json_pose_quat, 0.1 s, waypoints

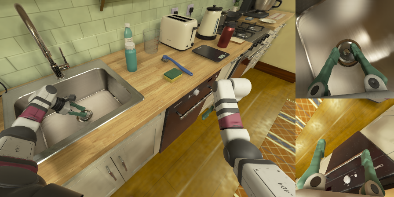R 562 -212 835, 0 0 -100, 0 100 0, 100. L 465 502 777, 41 -41 -82, -72 -69 -1, 32. Camera 128 21 1356, 67 18 -72, 26 -97 0
{"right": {"position": [0.562, -0.212, 0.835], "rotation": [0.000, 0.000, -1.000, 0.000], "gripper": 0.100}, "left": {"position": [0.465, 0.502, 0.777], "rotation": [0.115, 0.876, -0.375, 0.281], "gripper": 0.032}}

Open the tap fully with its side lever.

{"right": {"position": [0.562, -0.212, 0.834]}, "left": {"position": [0.478, 0.505, 0.794], "rotation": [0.081, 0.878, -0.406, 0.241], "gripper": 0.036}}
